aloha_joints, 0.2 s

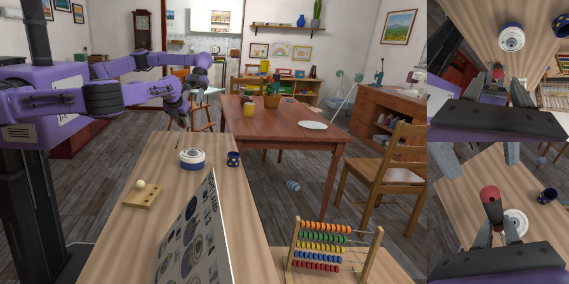R joints 98 9 84 86 78 60 -7, 508 167 974, 20 53 -82, 94 -35 0, 27. L joints 113 52 71 77 106 110 59, 533 233 1055, -21 -57 -79, 94 -34 0, 56. Torso joints 716. Base. Camera 643 -925 1328, 0 93 -37, 100 2 5
[1.972, 0.905, 1.233, 1.347, 1.852, 1.912, 1.022, 0.59, 1.711, 0.153, 1.459, 1.495, 1.353, 1.043, -0.126, 0.29, 0.716, 0.000, 0.000, 0.000]

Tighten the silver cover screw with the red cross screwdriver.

[1.972, 0.905, 1.233, 1.347, 1.852, 1.912, 1.022, 0.59, 1.713, 0.150, 1.460, 1.489, 1.357, 1.045, -0.139, 0.18, 0.716, 0.000, 0.000, 0.000]
